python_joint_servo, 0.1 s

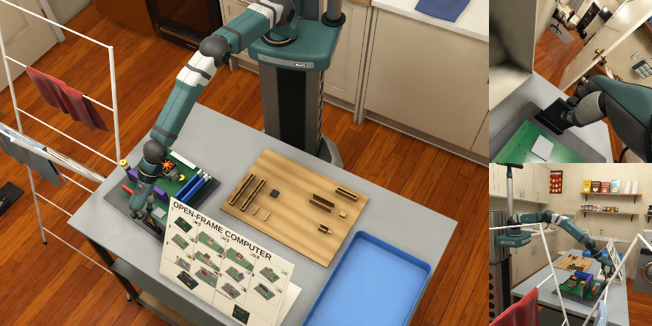R joints 19 71 50 18 2, 805 -240 100, 8 0 -100, 93 -36 7, 0, tips 15 39 124, 21 54 126, 3 55 125. Torso joints 750. Base. Camera 1435 451 1547, -51 -25 -82, -32 94 -9
arm.servo_j([0.332, 1.241, 0.873, 0.310, 0.040])
arm.gripper.move(0.000)
arm.move_thumb(0.015, 0.039, 0.124)
arm.move_index(0.021, 0.054, 0.126)
arm.move_middle(0.003, 0.055, 0.125)
torso.move(0.750)
base.move(0.000, 0.000, 0.000)

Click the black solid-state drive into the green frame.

arm.servo_j([0.332, 1.264, 0.853, 0.325, 0.039])
arm.move_thumb(0.020, 0.072, 0.107)
arm.move_index(0.019, 0.030, 0.114)
arm.move_middle(0.004, 0.044, 0.119)
torso.move(0.749)
